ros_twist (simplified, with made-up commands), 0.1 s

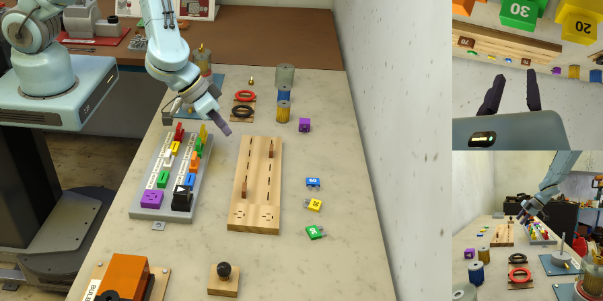R 592 -203 95, 61 -4 -79, -31 91 -28, 39. Camera 709 -975 620, -11 79 -61, 99 14 0

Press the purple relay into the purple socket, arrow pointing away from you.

twist: {linear: {x: 0.091, y: 0.083, z: 0.001}, angular: {x: -0.40, y: 0.35, z: 0.46}}
gripper: {position: 0.039}
